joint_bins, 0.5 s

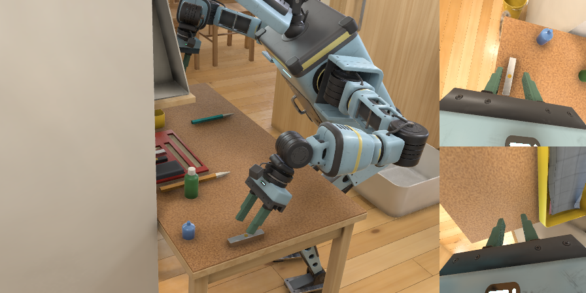R joints 138 42 -82 112 -88 99 -34, 517 -181 129, 21 -2 -98, 95 24 20, 35. L joints 135 94 -93 97 -97 64 15, 508 625 54, 51 9 -85, 20 -98 1, 42. Torso joints 250. Base. Camera 845 1503 796, -25 -83 -50, -96 26 4

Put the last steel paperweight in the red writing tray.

128 128 128 128 128 128 128 80 126 127 126 125 128 124 127 89 128 128 128 128
